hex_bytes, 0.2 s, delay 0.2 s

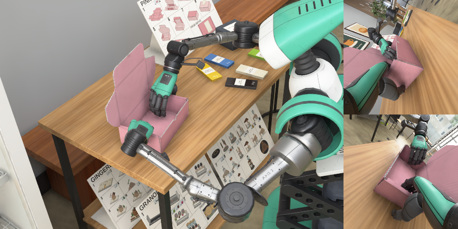R -78 1024 1335, -6 100 2, -48 -2 -88, 56, tips 15 9 124, 20 79 125, 4 82 126, -12 85 122, -27 87 109. L -170 1015 1145, -34 85 40, -42 24 -87, 5, tips 14 -38 122, 22 -56 124, 4 -59 124, -13 -60 122, -31 -64 111. Base. Camera 1040, -4 62 79, 100 6 0

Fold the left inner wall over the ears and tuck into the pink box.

8008008008008008006458008008007FE81D8018008008008008008008008008008058068268087D17ECFFF8067F57EF7F68267ED7FD8018087F87ED8087E37DC80E8017FF7FD
